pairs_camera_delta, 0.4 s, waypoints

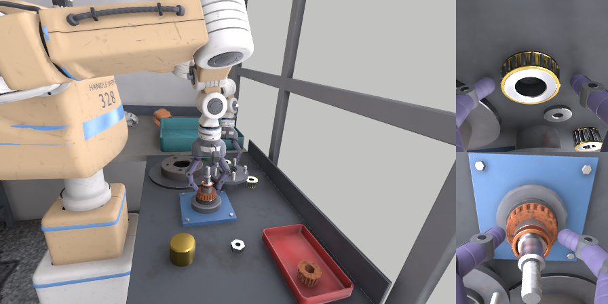R -60 97 666, -7 92 38, -97 3 -25, 50, tips 0 -34 146, 0 33 147. L -11 44 969, -5 100 4, 100 5 7, 72, tips 0 45 146, 0 -44 146. Base. Camera 427, 8 -92 -38

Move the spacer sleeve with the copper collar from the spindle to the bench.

R: position x=+0 y=-1 z=+3 grip=-12 thumb thumb_x=+0 thumb_y=+7 thumb_z=+0 index index_x=+0 index_y=-7 index_z=+0 | L: position x=+0 y=+0 z=+0 rotation rx=+0.0 ry=+0.1 rz=-0.1 thumb thumb_x=+0 thumb_y=+0 thumb_z=+0 index index_x=+0 index_y=+0 index_z=+0 | base forward=+0 left=+0 turn_left=+0.0
